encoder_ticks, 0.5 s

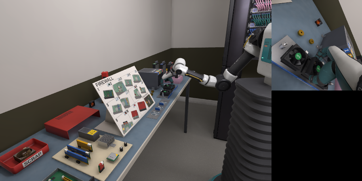R joints 23 14 92 -10 -82 10, 530 -397 54, -8 -26 -96, 95 -31 0, 54, tips 15 12 124, 24 82 125, 6 82 126, -10 42 56, -22 41 51. Torso joints 395. Base. Camera 563 854 479, 17 -92 -34, -99 -16 -6
2313,2210,3100,1939,1111,2157,54,15,12,124,24,82,125,6,82,126,-10,42,56,-22,41,51,395,0,0,2048

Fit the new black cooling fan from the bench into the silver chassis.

2309,2206,3089,1932,1123,2165,40,16,36,120,23,70,124,6,69,123,-11,42,57,-21,41,52,395,0,0,2048
